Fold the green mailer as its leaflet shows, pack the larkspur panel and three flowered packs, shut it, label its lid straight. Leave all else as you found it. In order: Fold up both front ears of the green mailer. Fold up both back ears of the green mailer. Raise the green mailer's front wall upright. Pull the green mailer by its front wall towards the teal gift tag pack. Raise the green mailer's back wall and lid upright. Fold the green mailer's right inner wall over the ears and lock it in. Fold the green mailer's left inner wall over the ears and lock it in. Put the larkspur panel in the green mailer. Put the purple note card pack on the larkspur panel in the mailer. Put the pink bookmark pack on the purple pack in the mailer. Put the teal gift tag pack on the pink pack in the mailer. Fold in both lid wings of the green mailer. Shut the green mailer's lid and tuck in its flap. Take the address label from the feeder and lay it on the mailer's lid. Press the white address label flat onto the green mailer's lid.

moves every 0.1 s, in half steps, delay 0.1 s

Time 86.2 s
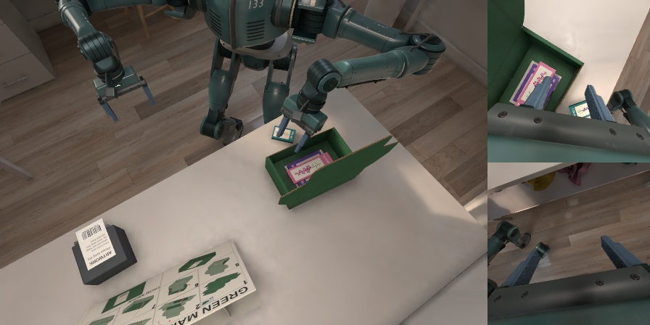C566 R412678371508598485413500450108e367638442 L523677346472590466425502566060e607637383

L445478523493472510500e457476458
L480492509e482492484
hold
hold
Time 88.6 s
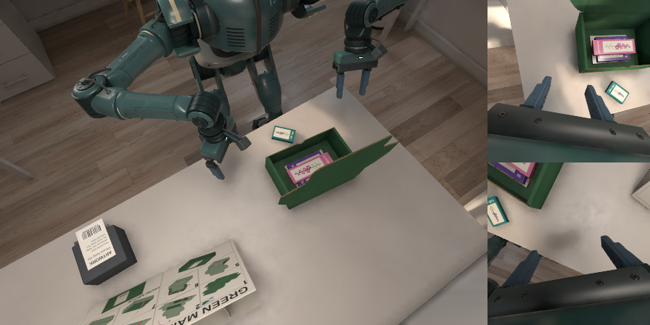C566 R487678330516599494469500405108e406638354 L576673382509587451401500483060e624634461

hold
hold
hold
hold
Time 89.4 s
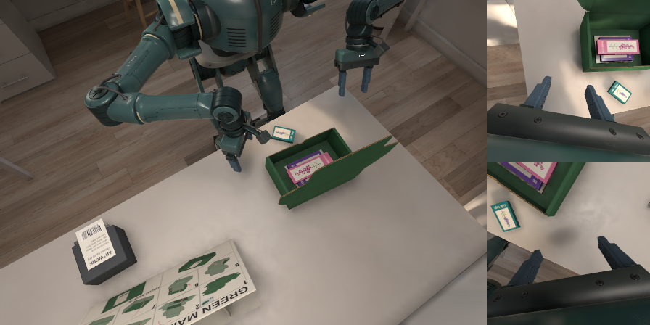C566 R501682340512599496471499404094e419638347 L578673384510587451402500481060e624634464

R581534575502498510500
R581532575504498509494
R583532574504498509500e605500489
R583532574503498507493
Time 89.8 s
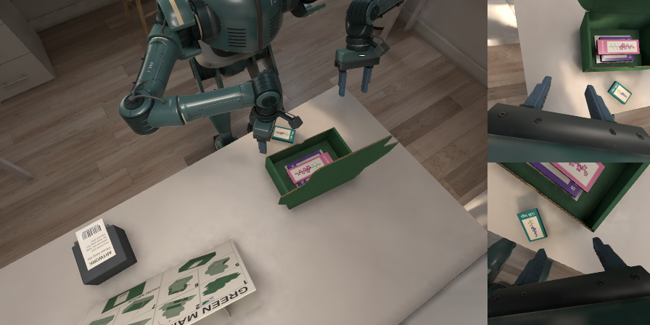C566 R518690356505600498473500404081e441639343 L578673384510587451402500481060e624634464

R583532574502498508500
R577530570502498508500
R548520546
R516506517
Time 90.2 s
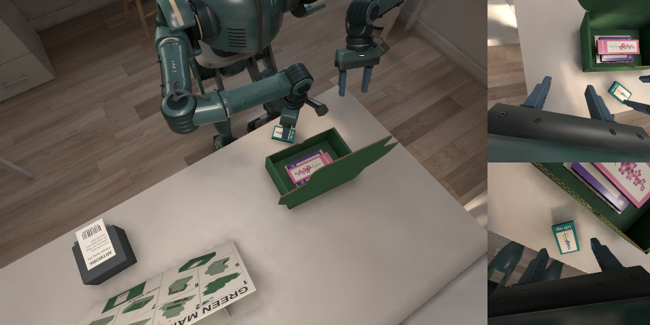C566 R533695370499600499474499403074e462641345 L578673384510587451402500481060e624634464

hold
hold
hold
hold
R489530501
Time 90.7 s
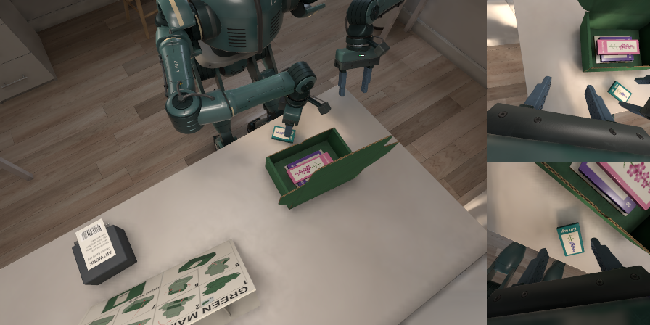C566 R533695370499600499474499404074e462641345 L578673384510587451402500481060e624634464

R480560500
R480566500
R487554501
R492542502
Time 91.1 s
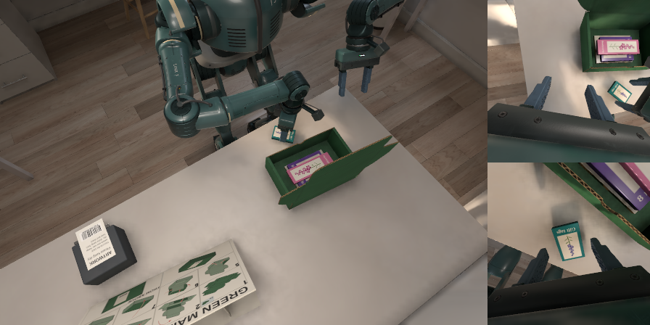C566 R529706370500600499474499404074e459647344 L578673384510587451402500481060e624634464

R497532499
R499518498
hold
hold
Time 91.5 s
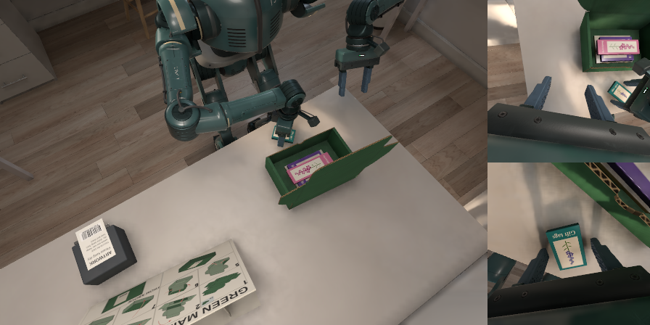C566 R529712370500600499474499403074e458649344 L578673384510587451402500481060e624634464

R501502502501498502468
hold
R500500500500500500500
hold
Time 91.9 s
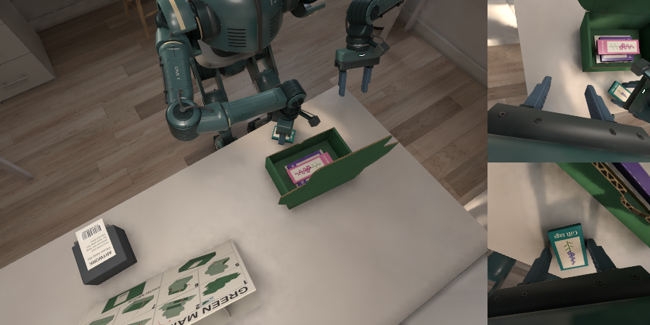C566 R529712370499600500475499403054e459649344 L578673384510587451402500481060e624634464

hold
hold
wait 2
R499462498500498500490
R497420497500494500500
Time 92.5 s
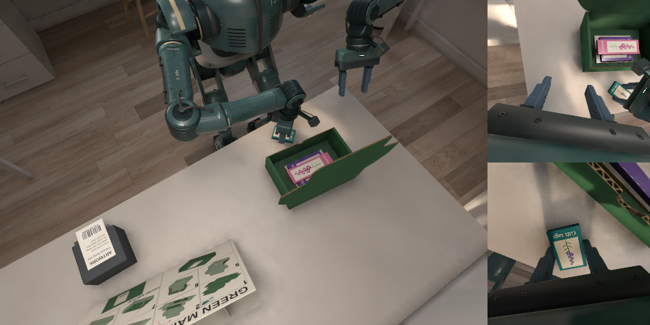C566 R529711370499600500474499403048e458648344 L578673384510587451402500481060e624634464

R491394486500480500500
R490398474500464500500
R509422452500454500500
R533452432501450502500
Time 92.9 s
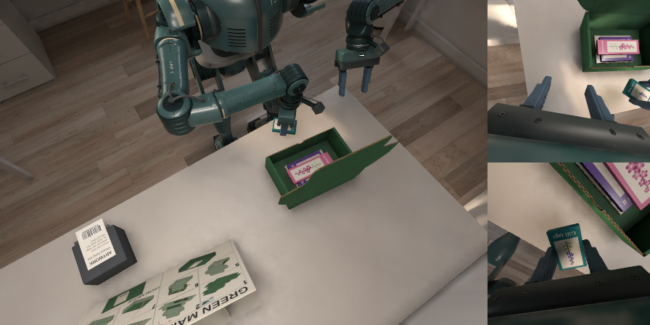C566 R527690366500600499493499400048e456638344 L578673384510587451402500481060e624634464

R558482416501450502500
R573500405500452500500
R577508400499452498500
R573510405499456498500
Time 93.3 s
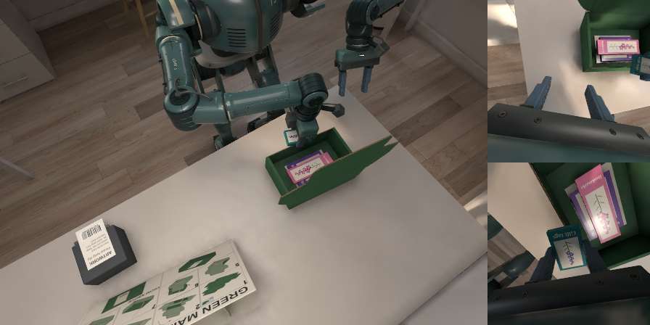C566 R538687350499600501524501403048e464638345 L578673384510587451402500481060e624634464

R547508439497472499500
hold
R503502497497498499500
hold
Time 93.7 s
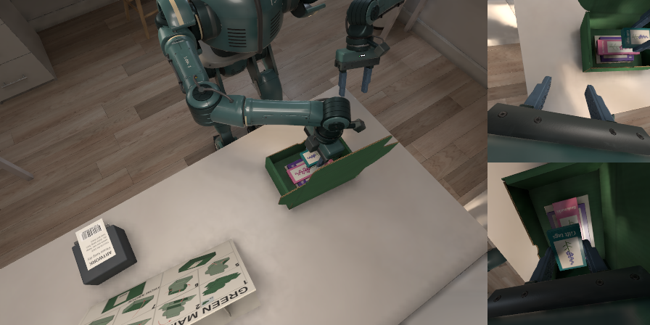C566 R548688337499600500544500410048e474638349 L578673384510587451402500481060e624634464

hold
hold
hold
R507526490500498500500
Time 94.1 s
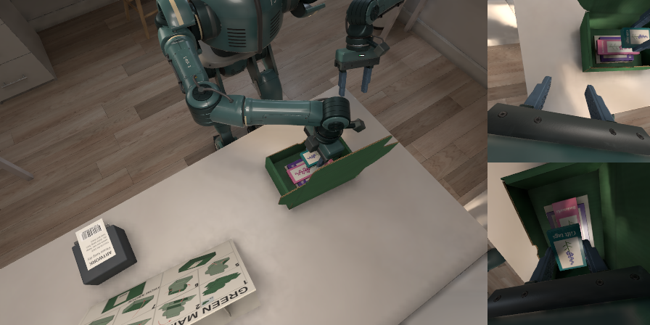C566 R548688337499600500544500410048e474638349 L578673384510587451402500481060e624634464

R514550483
R511562486
R504556494
R499546498
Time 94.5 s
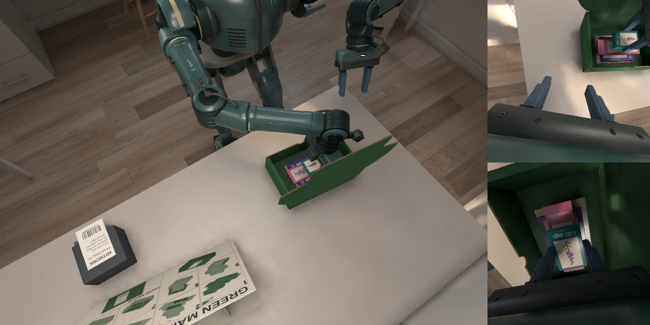C566 R550699335499600500544500410048e476644349 L578673384510587451402500481060e624634464

R500532500
R500516500
R500506500500500500515
R500502500500500500512
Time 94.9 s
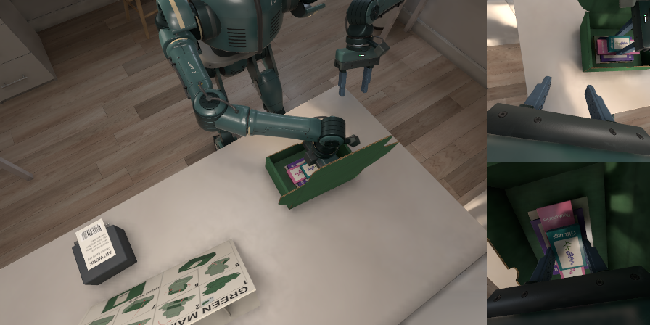C566 R550703335499600499545500410053e476646349 L578673384510587451402500481060e624634464

hold
hold
hold
hold
R498456505 L510482469504524498494
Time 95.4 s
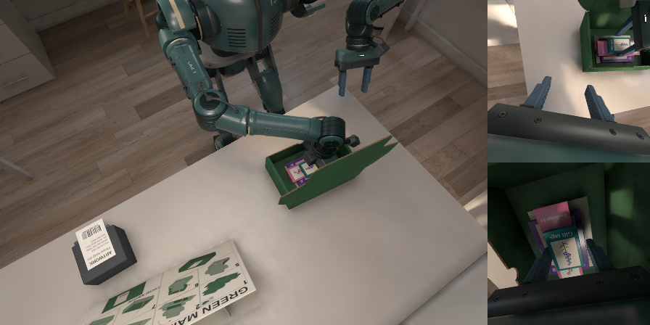C566 R550703335499600500545500410060e476646349 L578673384510587451402500481060e624634464

R491414509500498500493 L517464437506548499487
R472400506502500495500 L520454425508560498500
R451418503505500491485 L520456425507560497490
R428434496506500489500 L520456425507560497500
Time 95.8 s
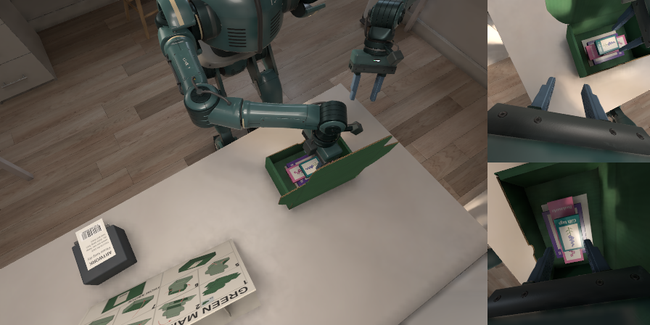C566 R544686336503600501545500411044e469638347 L582665369493589456402502519040e623633457

R413446492507500486489 L521456426507560497494
R409452480510500484500 L522456428507560497500
R414454467510500484497 L524458427505560497496
R425456453510500484500 L526466427505558497500
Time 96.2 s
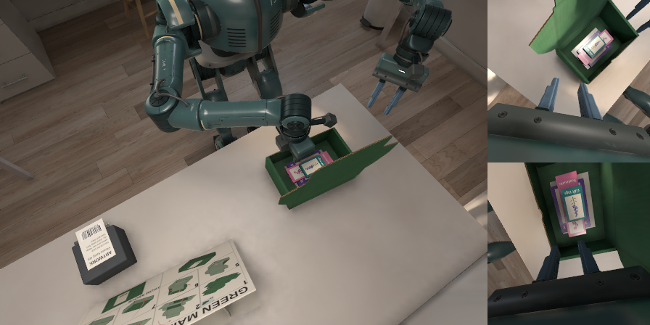C566 R529676333512599506545500411030e452637343 L586657356479592466416501554031e619631445

R436458442509500485500 L526474428505556496500
R451464441507500486500 L521484435504550494500
R462470447506500489500e475488503 L519494445502540495500
R468472451505500491500 L519500450502534495500
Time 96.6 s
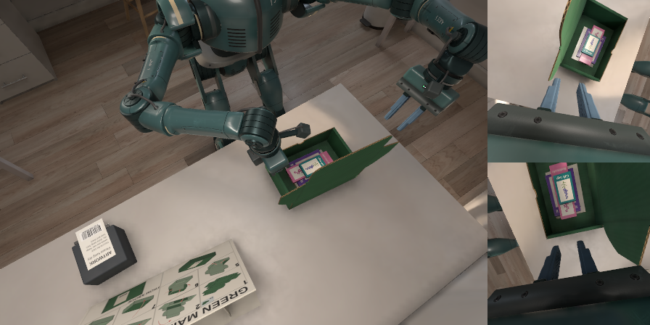C566 R515667320524596512545500411030e436636343 L591652340470593481446500584030e604626421

R471470443506500489500 L516500462500526496500
R474468428507500486500 L507500481
R491474423509500485500
R521484426507500486500 L504500500499500498500
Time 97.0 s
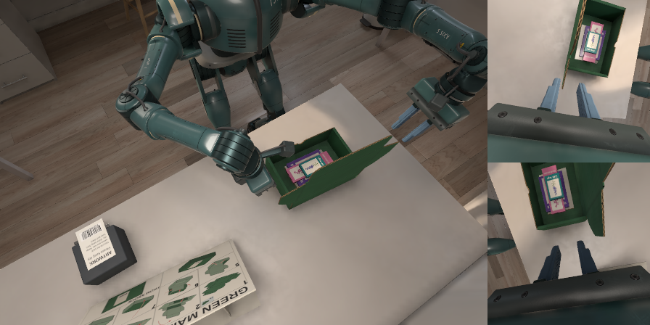C566 R510661306533593517545500411030e438634343 L593652335469594485456500590030e596625413

R540494433506500489500
R533500456503500492500
hold
R503500497 L500500500
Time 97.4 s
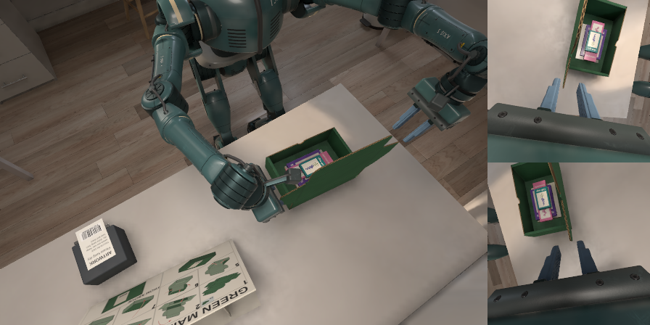C566 R516660297538590520545500411030e452632344 L593652335470594485456500590030e596624413

hold
hold
hold
hold
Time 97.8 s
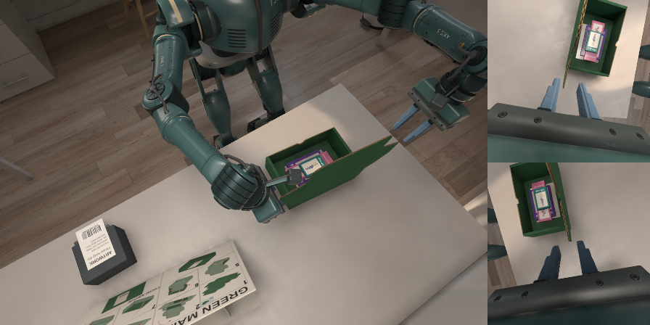C566 R516660297538590519545500411030e452632344 L593652335470594485456501590030e596624413

R509528505500502500500 L490530493
R518556510500502500496 L483558486500500500496
R519562509500502500500 L483564486
R519546507500502500474 L485548491500500500473
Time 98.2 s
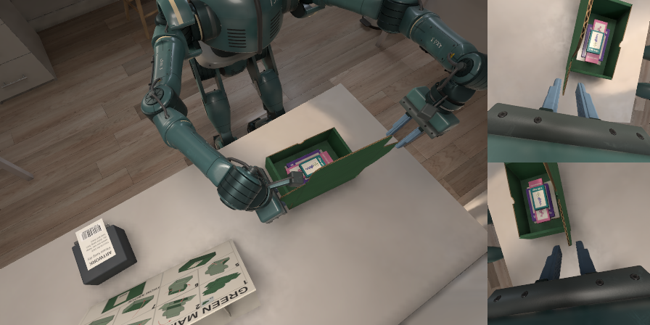C566 R518667298538590519544500410026e450635343 L591660334470594485456500590026e597628413

R511526506 L491528495
R506512504 L497512497
hold
R499500503500502500500 L499502503500496500500e508494507
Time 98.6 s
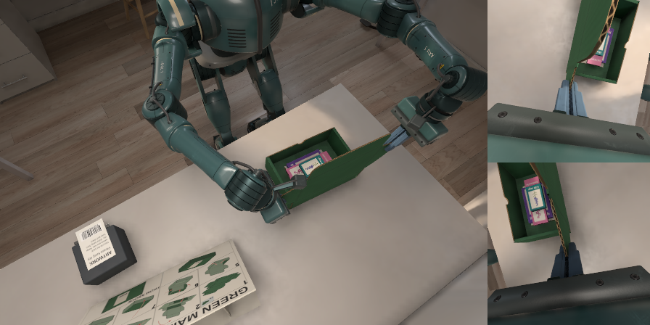C566 R520672299539590519543500410002e449639343 L589665333470594485456501590002e598631413

R496500511499522498500 L496502506500476500500
R492500521497546497500 L491502513497454499500
R492502535494566496500 L487504519495436498500
R492504541493576494500 L483504521493424499500
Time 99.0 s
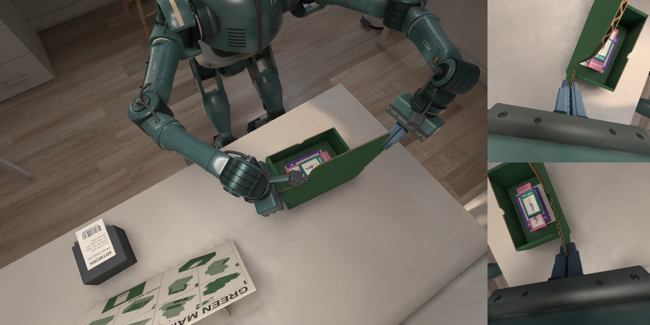C566 R519672303544590504516497401002e435641343 L587665335477594474432504574002e606631422

R497506546494580492500 L479506521491418500500
R502506547493582490500 L476506520489416501500
R508508547492582488500 L475508518487416501500
R513510542493582485500 L476508515486418502500
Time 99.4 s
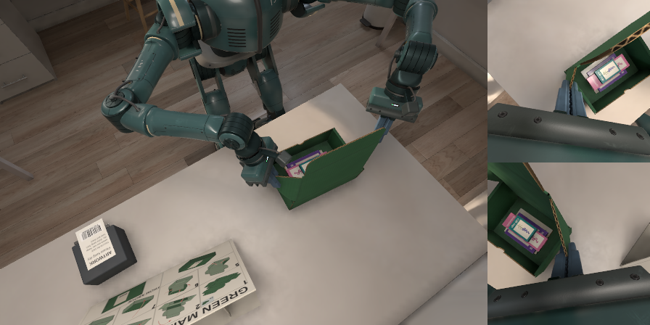C566 R519674313544585472458492410002e423640346 L582666339497590457403508522002e613629431

R520512539492580484500 L475510514483418506500
R523514536492580482500 L475512512481418507500
R521516532490574478500 L475514514476426505500
R518518529486562475500 L476516515473436504500
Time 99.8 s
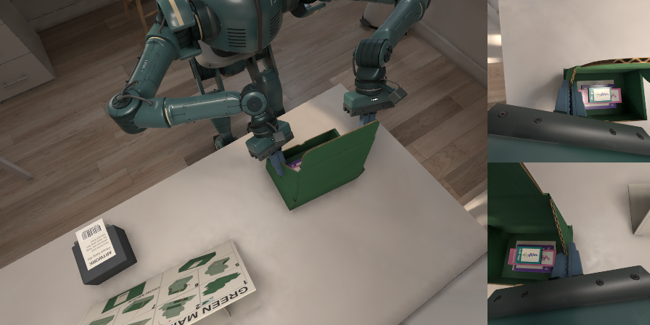C566 R524676321532576444415497447002e431641344 L577667342522582447406503466002e611626430

R508524523480544476500 L481522520469456499500
R500528520471526476500 L485528525463476491500
R494532516467510480500 L489532529462490484500
R491534513464502484500 L491534528465496481500
